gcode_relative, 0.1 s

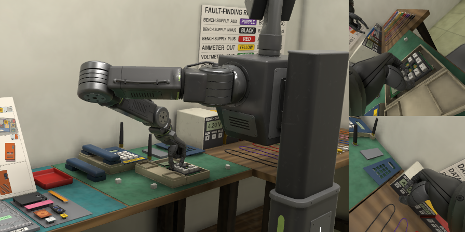R 426 -282 166, 1 0 -100, 99 17 1, 12, tips 13 22 105, 13 57 106, 6 36 62, -8 34 56, -18 33 50. L 333 70 43, 0 0 -100, -2 100 0, 12, tips 12 -22 104, 12 -57 106, 6 -36 60, -8 -34 54, -18 -33 49. Base. Camera -717 1120 526, 70 -68 -21, -69 -72 5

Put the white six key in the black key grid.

T1 G91 G1 X0.0 Y0.0 Z0.0 A0.0 B0.0 C0.0 S11.3
T2 G91 G1 X8.6 Y18.9 Z1.4 A0.0 B0.0 C-1.1 S12.0
